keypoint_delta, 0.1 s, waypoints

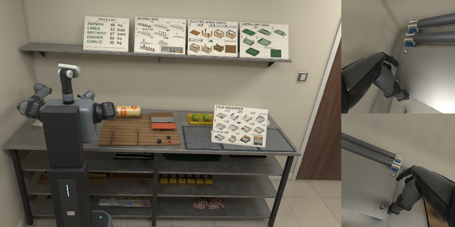R -679 1053 2180, -27 96 1, 8 2 100, 53, tips 16 -1 124, 28 92 125, 6 44 73, -13 40 65. L -1052 1043 2124, 21 96 -18, 76 -28 -59, 51, tips 17 1 124, 28 -90 125, 6 -44 75, -13 -40 67. Base. Camera 1131, 2 43 90, 100 -6 0

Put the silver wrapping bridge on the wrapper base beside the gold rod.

R505475500499500496501500504t502500500i500500500m500500500r500500499 L496475500495502503501498497t500500500i500501501m500499500r500500500 B501500500
